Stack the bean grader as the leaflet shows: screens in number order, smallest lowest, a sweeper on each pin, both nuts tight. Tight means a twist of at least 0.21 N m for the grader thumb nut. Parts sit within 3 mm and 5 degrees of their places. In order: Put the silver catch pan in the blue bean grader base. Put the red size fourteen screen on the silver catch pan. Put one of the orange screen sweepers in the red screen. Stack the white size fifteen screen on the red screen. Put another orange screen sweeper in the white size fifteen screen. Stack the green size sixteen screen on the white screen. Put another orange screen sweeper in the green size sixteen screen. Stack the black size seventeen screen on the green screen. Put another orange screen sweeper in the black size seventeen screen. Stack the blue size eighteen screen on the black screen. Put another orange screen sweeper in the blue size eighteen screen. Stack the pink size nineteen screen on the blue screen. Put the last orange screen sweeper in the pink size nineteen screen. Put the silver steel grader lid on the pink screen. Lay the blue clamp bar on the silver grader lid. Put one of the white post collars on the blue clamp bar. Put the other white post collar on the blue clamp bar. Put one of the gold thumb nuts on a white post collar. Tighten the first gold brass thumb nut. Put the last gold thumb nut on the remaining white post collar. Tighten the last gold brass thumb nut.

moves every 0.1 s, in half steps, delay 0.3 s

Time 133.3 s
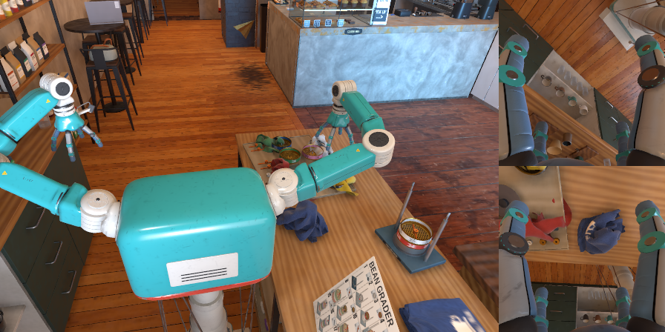C537 R586675532500600500447500415126t500427624i573500623m500573623r427500623e599640464 L354655482500600499598500520126t500573623i573500623m500427623r427500623e321634427

R498500508 B547500489
B555499487
B560499486
B563499488
B565499489
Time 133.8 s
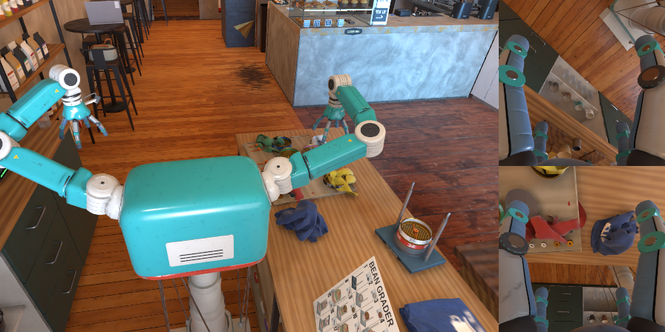C537 R585675549500600500445500416126t500427624i573500623m500573623r427500623e597640478 L352655504500600499598500518126t500573623i573500623m500427623r427500623e318634446

B564498490
B559498491
B553498495
B546498498
B536497500
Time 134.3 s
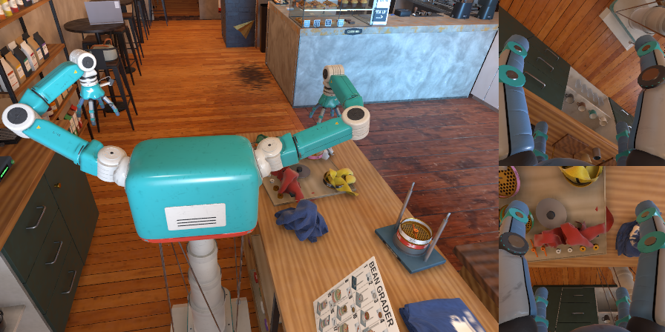C537 R585675576500600500440500420126t500427624i573500623m500573623r427500623e593640504 L350655545500600499599500512126t500573623i573500623m500427623r427500623e313634488

B525497502
B514497508
hold
hold
hold
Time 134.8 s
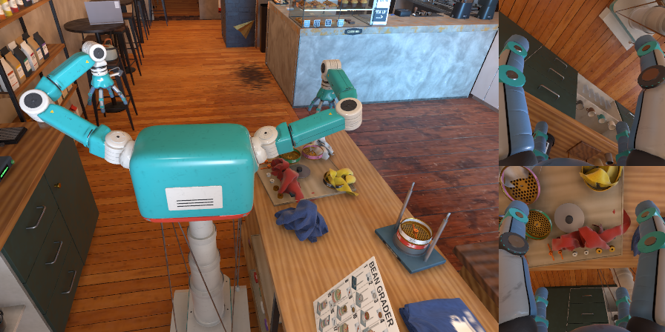C537 R586675592500600499438500422126t500427624i573500623m500573623r427500623e591640520 L350655568500600499600500509126t500573623i573500623m500427623r427500623e311634516

hold
hold
hold
hold
hold
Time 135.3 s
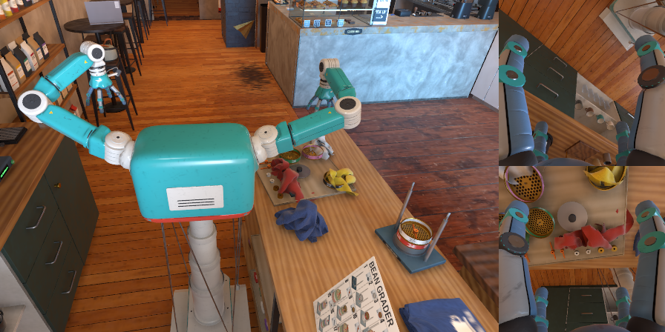C537 R584675594500600500439500421126t500427624i573500623m500573623r427500623e591640524 L349655566500600499599500510126t500573623i573500623m500427623r427500623e311634515

hold
hold
R493514510500498500500 B500500500
R486532522500494500500
R476554537500490500500
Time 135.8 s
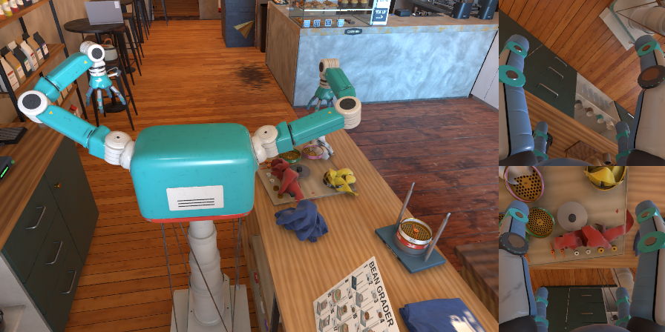C537 R584675594500600500439500421126t500427624i573500623m500573623r427500623e591640524 L349655566500600499599500510126t500573623i573500623m500427623r427500623e311634514

R469570549500488500500
R467578555500488500500
R466578556502488501500
R464580556502486501500
R464580556502486501500
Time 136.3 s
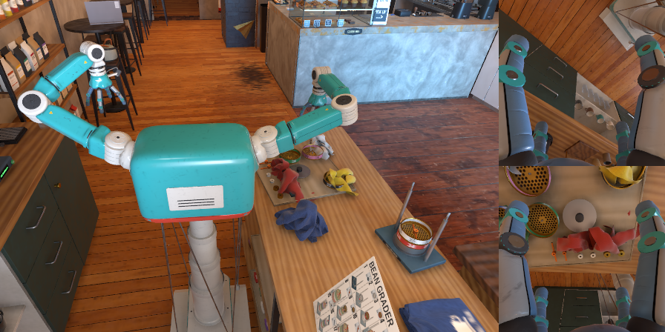C537 R579689603500600499446499416126t500427624i573500623m500573623r427500623e589640531 L349655566500600499599500510126t500573623i573500623m500427623r427500623e311634514

R464580556502484501500
R467582555502482501500e471522564
R469584549501484498500e467524562
R471586546501488498500
R474588541502490501500
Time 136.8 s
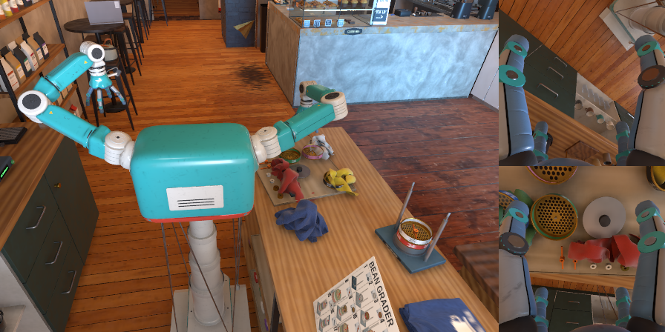C537 R569712619499600499458499409126t500427624i573500623m500573623r427500623e584644548 L349655566500600499599500510126t500573623i573500623m500427623r427500623e311634514

R479584536502490501500
R484566526502492501500
R489542517
R494518506501498498500
R498504499501498498500
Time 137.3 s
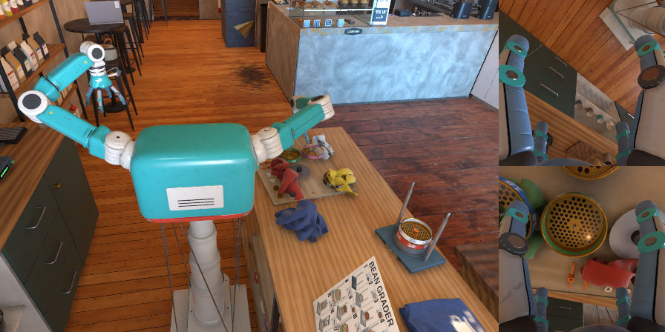C537 R562736631500600499469499405126t500427624i573500623m500573623r427500623e575655564 L349655566500600499599500510126t500573623i573500623m500427623r427500623e311634514

hold
hold
R498510499
R498528499
R496550498
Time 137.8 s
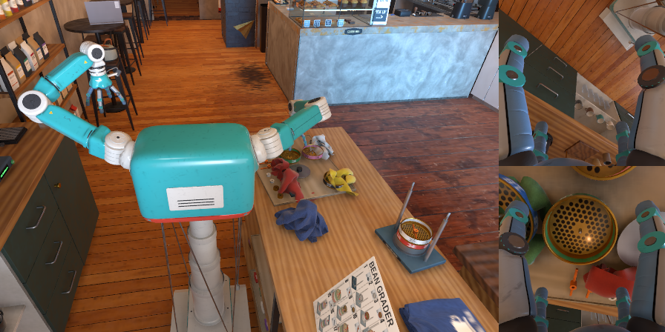C537 R561740633500600500471500404126t500427624i573500623m500573623r427500623e573658567 L349655566500600499599500510126t500573623i573500623m500427623r427500623e311634514

R496564495
R497562496
R498550499
R498534499
R501522498
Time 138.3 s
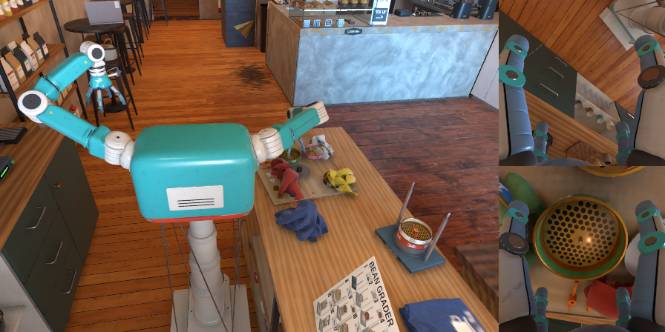C537 R560753632500600500471500404126t500427624i573500623m500573623r427500623e571664569 L349655566500600499599500510126t500573623i573500623m500427623r427500623e311634514

R501510498
hold
hold
Rt500505500i495500500m500496500r504500500
Rt500512500i487500500m500488500r512500500
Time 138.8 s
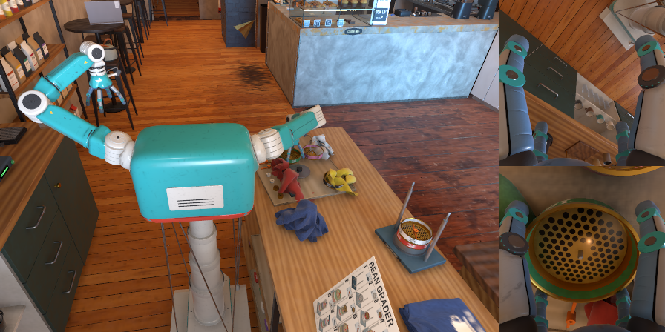C537 R560760632500600500471500404126t500427624i573500623m500573623r427500623e569670571 L349655566500600499599500510126t500573623i573500623m500427623r427500623e311634514

Rt500510502i487500504m500487504r513500504
Rt500499499i500500499m500499499r499500499
Rt500507502i486500502m500486502r514500502
Rt500524502i462500499m500462499r539500500
Rt500540499i442500490m500442491r559500491
Rt500541498i441500489m500441489r559500490
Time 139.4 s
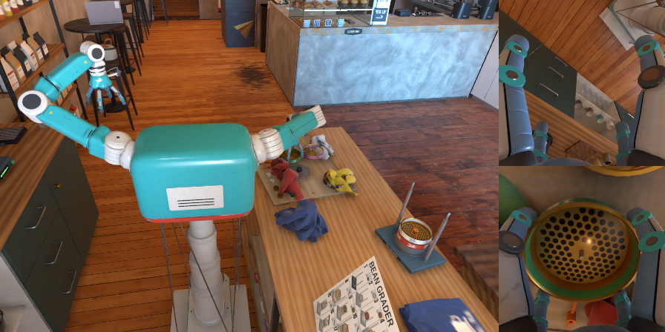C537 R560760632500600500471500404118t500434624i565500624m500565624r434500624e569670570 L349655566500600499599500510126t500573623i573500623m500427623r427500623e311634514

R498494499
R499478497t500539498
R502454496
R507424490
R515404481
R526400464499502502500e537438456
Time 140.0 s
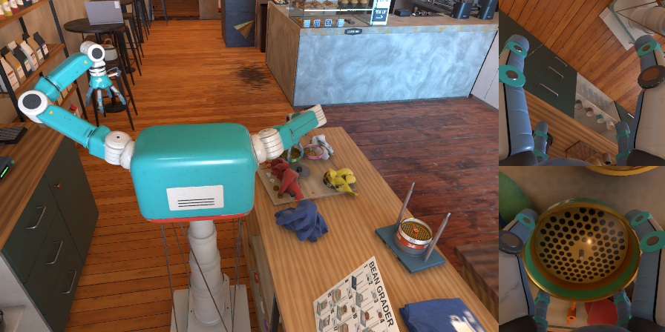C537 R560757632500600500470500404112t500437625i562500624m500563624r437500624e570669570 L349655566500600499599500510126t500573623i573500623m500427623r427500623e311634514

R533404454e539438444
R538408450500502500500
R536410449500502500500
R538408450500504500500
R538408450
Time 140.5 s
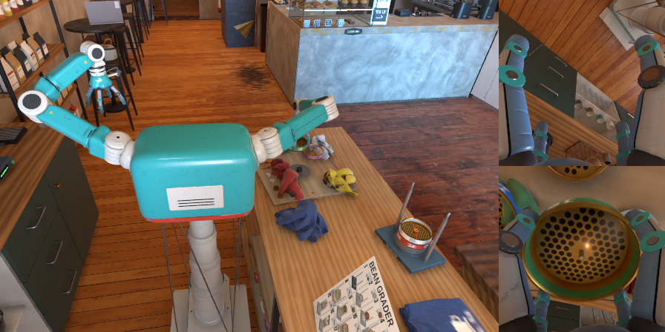C537 R566733624500600500469500405112t500437624i562500624m500563624r437500624e578654560 L349655566500600499599500510126t500573623i573500623m500427623r427500623e311634514

R538410450
R538408450500502500500
R539410448
R541410449497502501500
R545412454497502501500
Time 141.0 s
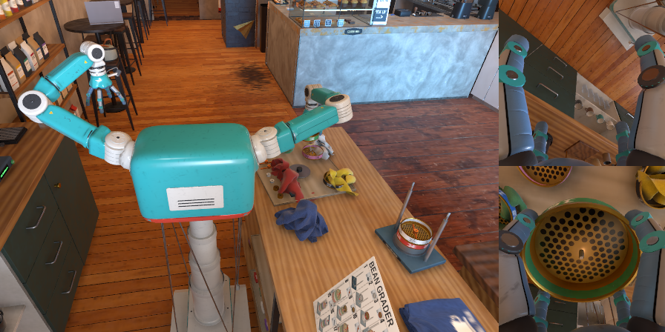C537 R576708610500600501467501406112t500437624i562500624m500563624r437500624e587644541 L349655566500600499599500510126t500573623i573500623m500427623r427500623e311634514

R548412455500502500500
R552414457500502500500
R550420461
R540438471500502500500
R526458480
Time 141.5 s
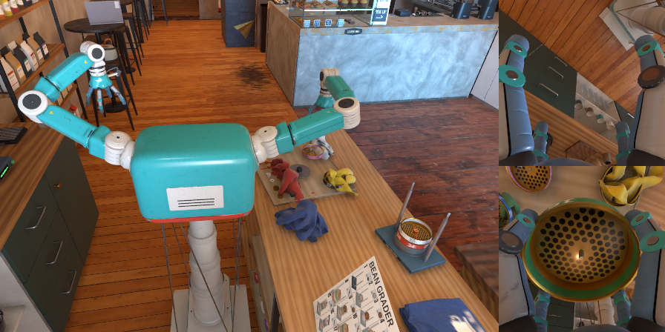C537 R589684597499600500465500406112t500437624i562500624m500563624r437500624e591641527 L349655566500600499599500510126t500573623i573500623m500427623r427500623e311634514

R513478489
hold
hold
R500498500
hold
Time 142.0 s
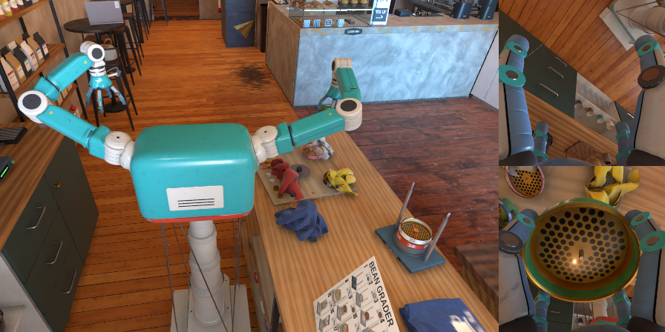C537 R596673591499600500464500407112t500437624i562500624m500563624r437500624e591640522 L349655566500600499599500510126t500573623i573500623m500427623r427500623e311634514

B493500501
B481500504
B469500507
B459500508
B450500511
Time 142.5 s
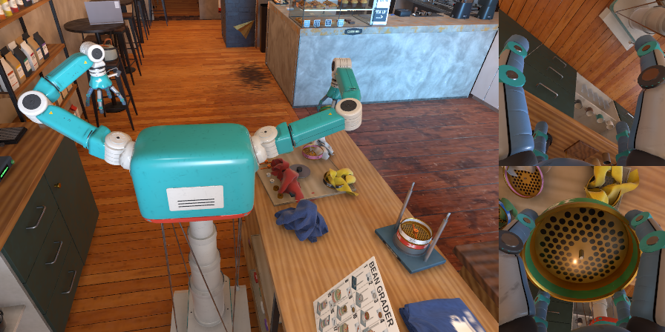C537 R596673591499600500465500407112t500437624i562500624m500563624r437500624e591640521 L349655565500600499599500511126t500573623i573500623m500427623r427500623e311634513

B443500514
B439500516
B439500517
B441501516
B447501515
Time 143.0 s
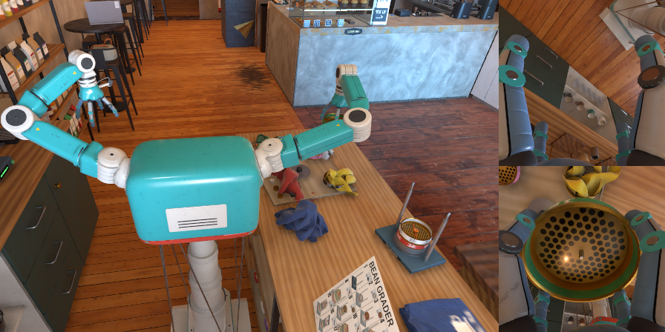C537 R597673569499600500468500405112t500437624i562500624m500563624r437500624e594640502 L350655535500600499599500514126t500573623i573500623m500427623r427500623e314634485

B456501516
B466501514
B479501512
B491501509
hold
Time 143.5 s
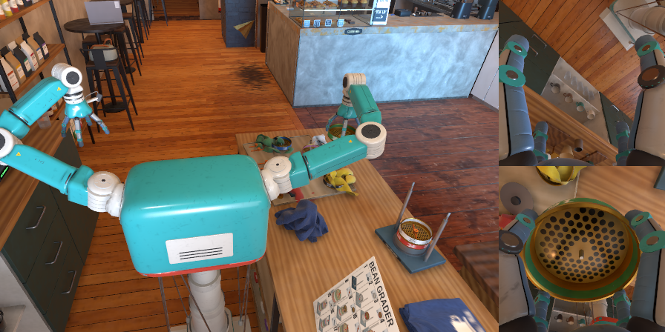C537 R598672545499600501471500404112t500437624i562500624m500563624r437500624e597640478 L353654501500600500598500517126t500573623i573500623m500427623r427500623e318634450

hold
hold
hold
hold
hold
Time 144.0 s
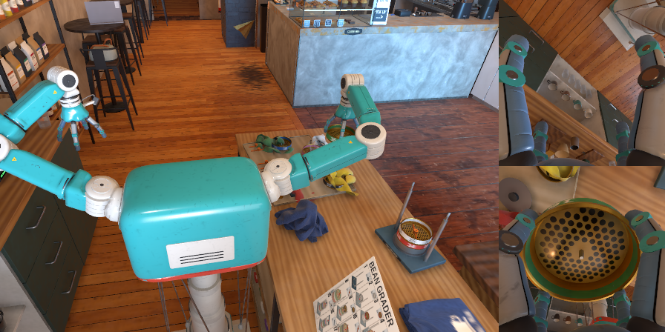C537 R596673545499600500473500404112t500437624i562500624m500563624r437500624e597640475 L352655498500600499598500519126t500573623i573500623m500427623r427500623e319634442

hold
Ri442499489r559499490
Ri442499489r559499490
R504496497i442499489r559499490
R520496497i442499489r559499490
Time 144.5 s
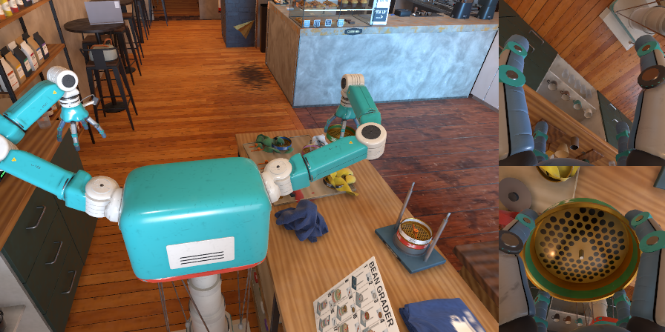C537 R596673545499600500473500404112t500437624i562500624m500563624r437500624e597640475 L352655497500600499598500519126t500573623i573500623m500427623r427500623e319634442

R542494493500502500500i442499489r559499490
R571492486500504500500i442499489r559499490
R593492479501506498500i442499489r559499490
R597494470501506498500i442499489r559499490
R596498460500506500500i442499489r559499490
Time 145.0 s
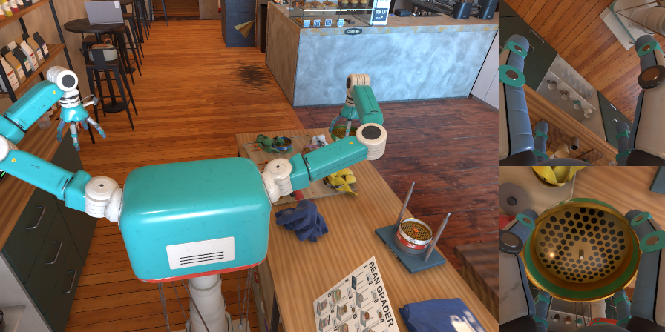C537 R603672544499600500472500404112t500437624i562500624m500563624r437500624e597641475 L352655497500600499598500519126t500573623i573500623m500427623r427500623e319634442

R592502449500504500500i442499489r559499490
R585506438501504498500i442499489r559499490
R572510427501506498500i442499489r559499490
R561514419500506500500i442499489r559498490
R549516411500506500500i442498489r559498490e510516438
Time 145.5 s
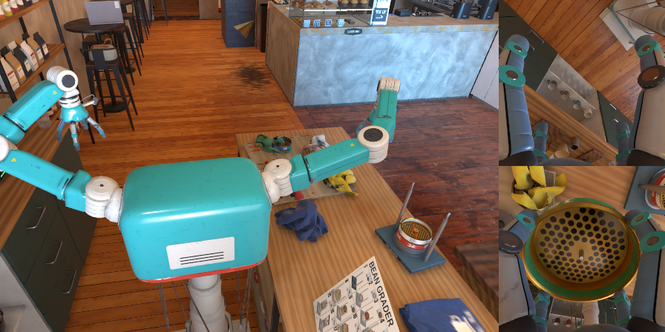C537 R629673533500600500467500406112t500437624i562500624m500563624r437500624e598641472 L352655497500600499598500519126t500573623i573500623m500427623r427500623e319634442

R542518404498506499500i442498489r559498490
R535520403500506500500i442498489r559498490
R534520402500506500500i442498489r559498490e495502427
R533520404500506500500i442498489r558498490
R534520405500506500500i442498489r558498490e489496440
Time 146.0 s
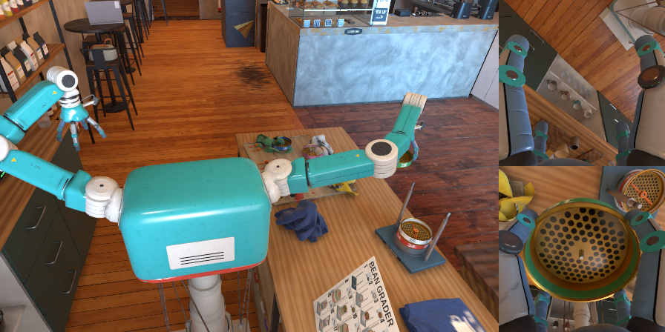C537 R644678509500600500462500408112t500437624i562500624m500563624r437500624e601644456 L352655497500600499598500519126t500573623i573500623m500427623r427500623e319634442

R534520405500506500500i442498489r558498490e486494445
R534522405500506500500i442498489r558498490
R531532412500504500500i442498489r558498490
R527540428500504500500i442498489r558498490
R515540458i442498489r558498490
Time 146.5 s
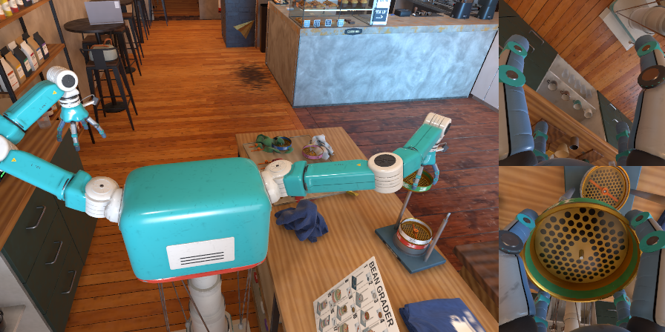C537 R653684482500600500456500410112t500437624i562500624m500563624r437500624e598644438 L352655497500600499598500519126t500573623i573500623m500427623r427500623e319634442

R505534487i442498489r558498490
R500518500i442498489r558498490
Ri442498489r558498490
Ri442498489r558498490
Ri442498489r558498490
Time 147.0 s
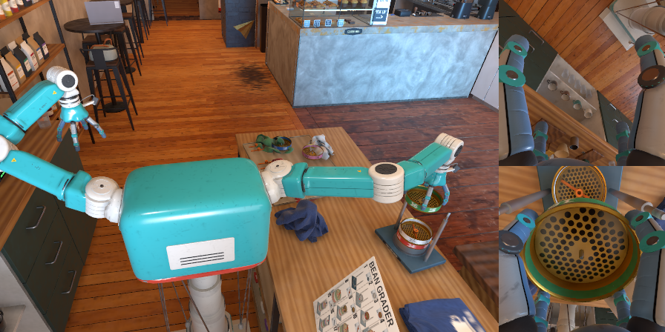C537 R657695469500600500455500411112t500437624i562500624m500563624r437500624e597647431 L352655497500600499598500519126t500573623i573500623m500427623r427500623e319634442

R501502498i442498489r558498490
R507516504i442498489r558498490
R514534507i442498489r558498490e510518515
R525558513i442498489r558498490e515528526
R533576515i442498489r558498490e520532540
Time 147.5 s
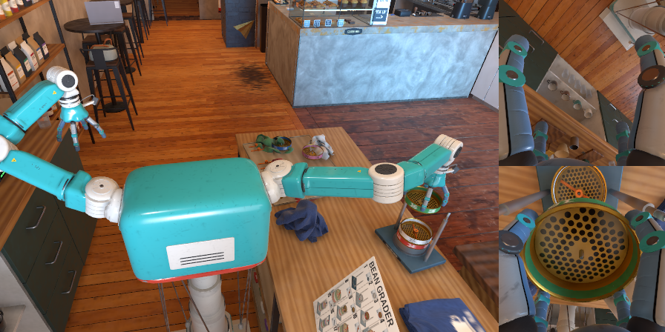C537 R658696469500600500454500411112t500437624i562500624m500563624r437500624e597648431 L352655497500600499598500519126t500573623i573500623m500427623r427500623e319634442

R534586518i442498489r558498490e517536545
R530588516i442498489r558498490
R519586510i442498489r558498490
R512580504i442498489r558498490
R504558500i442498489r558498490
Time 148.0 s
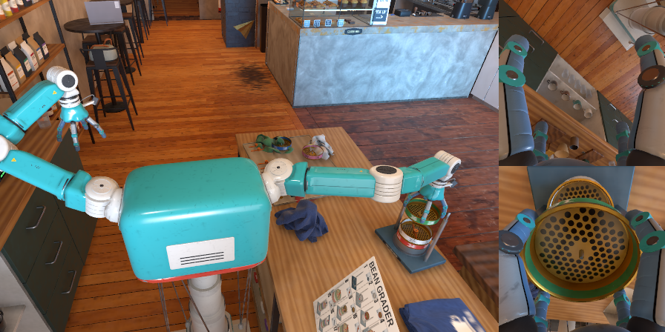C537 R665716473500600500454500411112t500437624i562500624m500563624r437500624e601655439 L352655497500600499598500519126t500573623i573500623m500427623r427500623e319634442

R500534500i442498489r558498490
R499520497i442498489r558498490
R499512497i442498489r558498490
R500510500i442498489r558498490
R499510502i442498489r558498490
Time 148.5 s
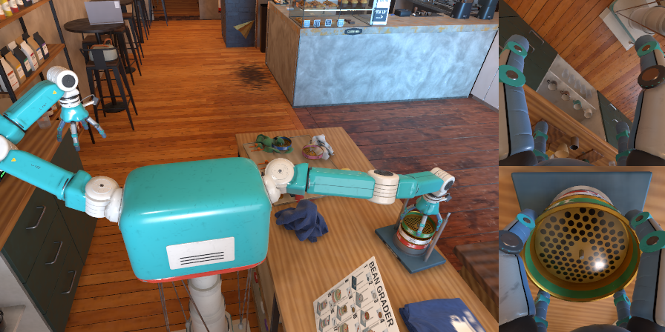C537 R667733474500600500455500411112t500437624i562500624m500563624r437500624e602664446 L352655497500600499598500519126t500573623i573500623m500427623r427500623e319634442

Ri442498489r558498490
R500502500i442498489r558498490
Ri442498489r558498490
Ri442498489r558498490
Ri442498489r558498490
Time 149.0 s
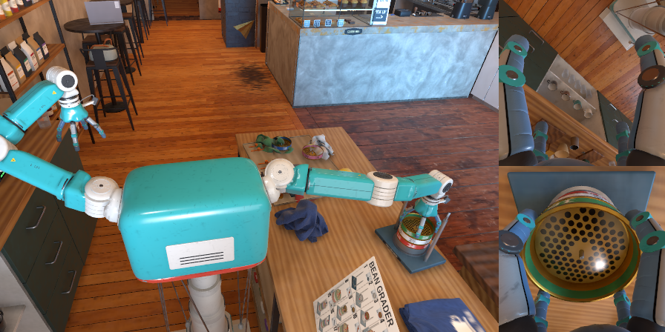C537 R667735474500600500454500411112t500437624i562500624m500563624r437500624e602666446 L352655497500600499598500519126t500573623i573500623m500427623r427500623e319634442

R500500500i442498489r558498490
R500498500i442498489r558498490
Ri442498489r558498490
Ri442498489r558498490
Ri442498489r558498490
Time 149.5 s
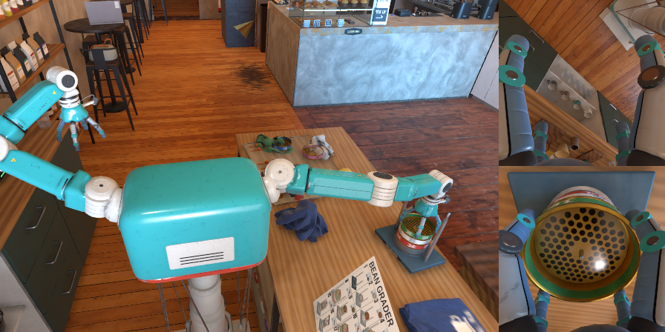C537 R667735474500600500454500411112t500437624i562500624m500563624r437500624e602666446 L352655497500600499598500519126t500573623i573500623m500427623r427500623e319634442

Ri442498489r558498490
Rt500528501i457498497m500456497r543498498
Rt500508502i487499502m500487502r513499502
Rt500499500i501500500m500501500r499500500
Rt500498500i502500500m500502500r498500500
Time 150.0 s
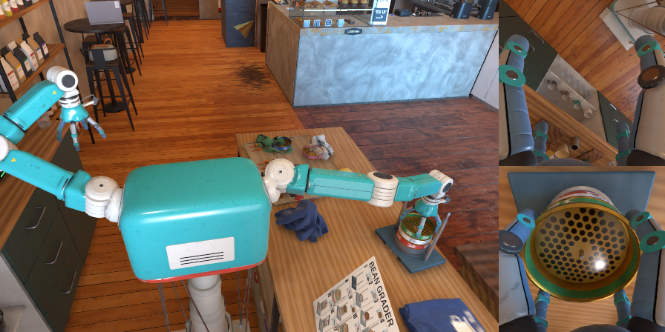C537 R667735474500600500454500411112t500437624i562500624m500563624r437500624e602666446 L352655497500600499598500519126t500573623i573500623m500427623r427500623e319634442

Rt500498500i503500500m500503500r497500500
Rt500496500i504500501m500504501r497500501
Rt500494499i506500500m500505500r496500500
Rm500504499r496500499
Ri503500499m500503499
